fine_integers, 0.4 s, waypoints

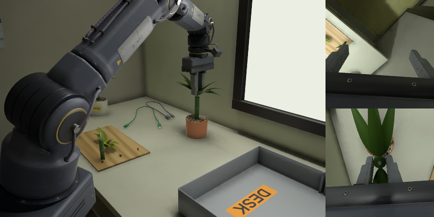R 589 -405 845, 0 0 -100, -80 60 0, 22. L 344 206 1030, 0 0 -100, 0 100 0, 110. Base. Camera -330 -507 1110, 91 23 -34, 23 -97 -2
58905,-40494,84522,13995,-28117,-73,2205,34449,20642,102990,-1,-31397,-9,11000,0,0,0

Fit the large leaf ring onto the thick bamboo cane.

58875,-40465,83524,13998,-28108,-75,1713,34442,20661,102989,0,-31405,3,11000,-25,9,1
